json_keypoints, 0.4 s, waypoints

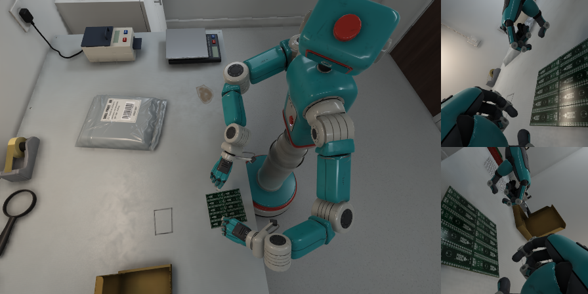R 352 210 43, 24 23 -94, 44 84 32, 12, tips 11 16 72, 11 46 73, 4 29 49, -6 27 44, -14 26 40. L 341 334 41, 31 -15 -94, -70 63 -33, 9, tips 11 -17 71, 12 -42 72, 4 -29 49, -6 -26 44, -14 -26 40. Camera 399 421 687, -9 -47 -88, -99 11 4
{"right": {"points": [323.5, 182.3, 155.8, 345.5, 196.8, 37.7, 359.3, 223.3, 47.7], "thumb": [11.0, 15.8, 72.0], "index": [11.2, 46.0, 72.8], "middle": [3.9, 28.5, 49.1], "ring": [-6.2, 26.8, 44.0], "little": [-14.1, 26.1, 39.5]}, "left": {"points": [304.0, 351.6, 153.4, 330.7, 342.9, 35.8, 351.1, 324.7, 45.3], "thumb": [10.9, -16.9, 71.2], "index": [11.5, -42.4, 71.6], "middle": [4.2, -28.9, 48.6], "ring": [-6.4, -26.2, 43.8], "little": [-14.1, -25.7, 39.6]}}

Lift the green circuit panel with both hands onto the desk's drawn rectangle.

{"right": {"points": [324.6, 183.6, 150.2, 347.1, 198.9, 32.3, 360.9, 225.2, 42.5], "thumb": [10.6, 16.0, 71.7], "index": [10.9, 46.1, 73.1], "middle": [4.6, 28.6, 48.8], "ring": [-6.2, 26.8, 44.1], "little": [-13.9, 26.1, 39.8]}, "left": {"points": [308.5, 353.7, 150.6, 334.4, 345.7, 32.7, 355.3, 324.1, 43.0], "thumb": [10.9, -15.9, 72.2], "index": [10.5, -46.4, 72.6], "middle": [3.5, -29.0, 48.8], "ring": [-6.4, -26.2, 44.1], "little": [-14.0, -25.7, 38.9]}}
